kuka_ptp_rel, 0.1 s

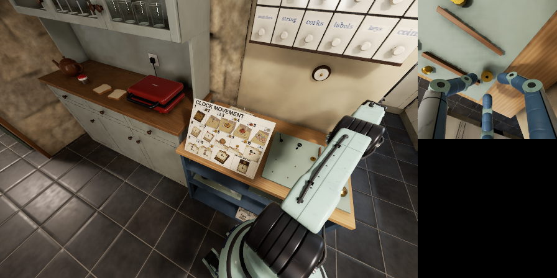R joints 88 75 34 8 69 -28, 0 -716 856, 0 -2 -100, 46 -89 2, 40, tips 0 -27 146, 24 14 147, -24 14 147. Torso joints 281. Base. Camera 32 160 1529, 51 -42 -75, -64 -77 0

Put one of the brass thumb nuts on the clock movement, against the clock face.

PTP_REL {A1 -0.08, A2 0.60, A3 0.07, A4 0.04, A5 -0.68, A6 -0.03}
GRIP(39.8)
